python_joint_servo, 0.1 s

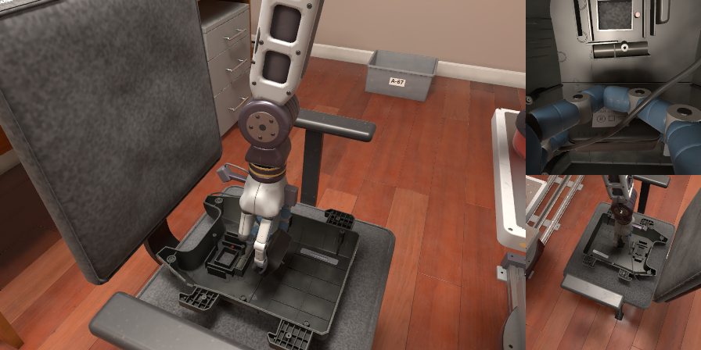R joints -24 52 118 16 8 98, 747 201 565, 2 5 -100, 0 -100 -5, 0, tips 18 -10 143, 18 -1 139, -18 45 146, -18 -46 146. Torso joints 267. Base. Camera 552 634 1085, 33 -72 -61, -91 -41 -1
arm.servo_j([-0.416, 0.902, 2.059, 0.275, 0.148, 1.715])
arm.gripper.move(0.000)
arm.move_thumb(0.018, -0.010, 0.143)
arm.move_index(0.018, -0.001, 0.139)
arm.move_middle(-0.018, 0.045, 0.146)
arm.move_ring(-0.018, -0.046, 0.146)
torso.move(0.267)
base.move(0.000, 0.000, 0.000)

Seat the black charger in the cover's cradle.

arm.servo_j([-0.447, 0.879, 2.153, 0.346, -0.087, 1.666])
arm.move_thumb(0.018, 0.013, 0.129)
arm.move_index(0.018, -0.028, 0.119)
arm.move_middle(-0.018, -0.013, 0.123)
arm.move_ring(-0.018, 0.012, 0.125)
